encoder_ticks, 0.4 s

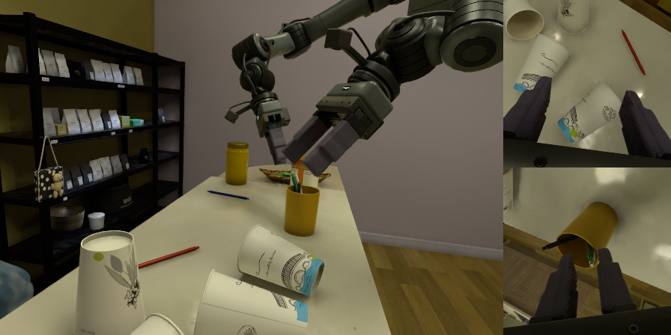R joints 56 29 -82 81 -62 3 -41, 435 -36 156, -19 51 -84, -15 -86 -49, 24. L joints 9 49 -39 114 -16 -57 -107, 503 249 207, 67 0 -74, 0 -100 0, 70. Torso joints 786. Base. Camera 680 652 280, -24 -95 -21, -97 24 6
2682,2374,1119,2965,1348,2079,1578,24,2153,2608,1602,3347,1863,1402,830,70,786,0,0,2048

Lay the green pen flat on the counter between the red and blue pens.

2649,2328,1093,2909,1397,2066,1527,24,2154,2608,1602,3347,1863,1402,830,70,786,0,0,2048
